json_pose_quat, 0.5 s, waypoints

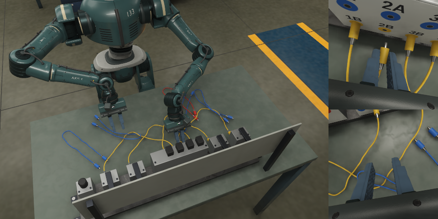R 490 -126 145, 50 1 -87, 2 -100 0, 28. L 602 126 57, 50 1 -87, 1 -100 -1, 13. Base. Camera 1151 -148 1056, -59 21 -78, 34 94 0
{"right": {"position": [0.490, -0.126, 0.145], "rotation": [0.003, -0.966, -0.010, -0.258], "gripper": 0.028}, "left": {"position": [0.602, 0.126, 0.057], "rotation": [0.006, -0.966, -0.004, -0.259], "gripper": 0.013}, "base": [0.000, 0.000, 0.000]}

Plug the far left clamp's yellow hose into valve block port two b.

{"right": {"position": [0.467, -0.135, 0.139], "rotation": [0.076, -0.927, -0.274, -0.244]}, "left": {"position": [0.622, 0.133, 0.055], "rotation": [0.011, -0.966, -0.012, -0.256], "gripper": 0.000}}
